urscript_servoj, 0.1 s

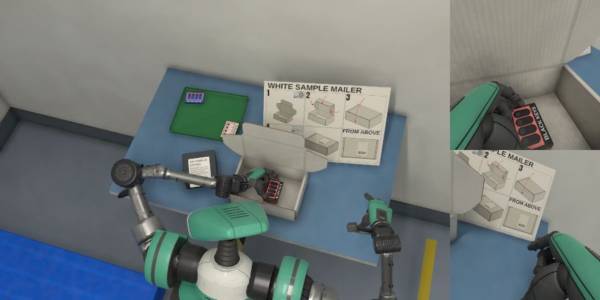R joints 28 57 59 131 90 -101 29, 434 -370 112, 25 33 -91, 97 -5 25, 72, tips 15 -12 123, 15 106 124, 6 44 74, -10 40 66, -21 39 60. L joints 138 44 -91 134 68 -58 112, 481 -60 36, -3 -61 -79, -100 5 1, 48, tips 17 -4 124, 15 -90 125, 6 -45 63, -10 -43 56, -22 -42 51. Torso joints 37. Base. Camera -325 -298 1716, 47 23 -85, 29 -95 -10
servoj([0.4900, 1.0025, 1.0347, 2.2829, 1.5749, -1.7620, 0.5064]) # right
rq_move(64) # right
set_thumb([0.015, -0.012, 0.123]) # right
set_index([0.015, 0.106, 0.124]) # right
set_middle([0.006, 0.044, 0.074]) # right
set_ring([-0.010, 0.040, 0.066]) # right
set_little([-0.021, 0.039, 0.060]) # right
servoj([2.4013, 0.7705, -1.5881, 2.3305, 1.1923, -1.0157, 1.9569]) # left
rq_move(126) # left
set_thumb([0.017, -0.004, 0.124]) # left
set_index([0.015, -0.090, 0.125]) # left
set_middle([0.006, -0.045, 0.063]) # left
set_ring([-0.010, -0.043, 0.056]) # left
set_little([-0.022, -0.042, 0.051]) # left
set_torso([0.037])
set_base([0.000, 0.000, 0.0000])

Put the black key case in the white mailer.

rq_move(65) # right
set_index([0.016, 0.106, 0.124]) # right
set_middle([0.006, 0.043, 0.074]) # right
set_little([-0.021, 0.038, 0.060]) # right
servoj([2.4014, 0.7703, -1.5883, 2.3301, 1.1932, -1.0159, 1.9565]) # left
rq_move(125) # left
set_thumb([0.017, -0.003, 0.124]) # left
set_index([0.015, -0.091, 0.125]) # left
set_ring([-0.010, -0.043, 0.055]) # left
set_base([0.000, 0.000, 0.0002])
